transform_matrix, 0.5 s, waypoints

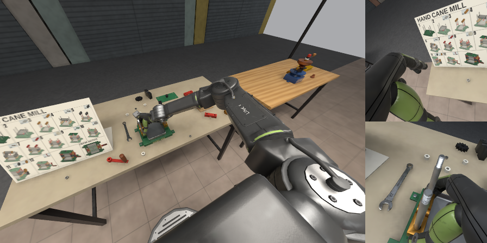R 608 -42 866, 0 43 -90, 100 1 0, 77, tips 16 2 124, 24 94 126, 6 94 125, -10 43 56, -22 42 51. L 413 337 1153, 0 0 -100, -83 -56 -1, 96, tips 15 10 123, 24 -103 125, 6 -104 125, -10 -40 66, -21 -40 59. Base. Head -28 47. Camera 94 -36 1418, 60 -32 -73, -47 -88 0
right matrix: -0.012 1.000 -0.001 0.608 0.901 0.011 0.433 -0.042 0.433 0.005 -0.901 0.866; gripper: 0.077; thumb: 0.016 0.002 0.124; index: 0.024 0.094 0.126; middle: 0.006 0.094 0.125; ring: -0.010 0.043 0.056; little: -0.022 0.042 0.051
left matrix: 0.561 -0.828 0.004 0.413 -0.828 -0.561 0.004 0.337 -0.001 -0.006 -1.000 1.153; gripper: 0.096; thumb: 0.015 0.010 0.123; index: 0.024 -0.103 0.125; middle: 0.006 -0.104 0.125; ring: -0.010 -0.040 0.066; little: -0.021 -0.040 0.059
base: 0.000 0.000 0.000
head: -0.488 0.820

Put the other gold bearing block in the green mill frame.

right matrix: -0.013 1.000 0.000 0.608 0.902 0.012 0.431 -0.042 0.431 0.005 -0.902 0.863; gripper: 0.096; thumb: 0.015 -0.014 0.122; index: 0.024 0.106 0.125; middle: 0.006 0.108 0.125; ring: -0.010 0.041 0.060; little: -0.022 0.041 0.053
left matrix: 0.561 -0.828 0.004 0.413 -0.828 -0.561 0.005 0.337 -0.002 -0.006 -1.000 1.153; index: 0.023 -0.104 0.124; middle: 0.006 -0.105 0.125; ring: -0.010 -0.040 0.065
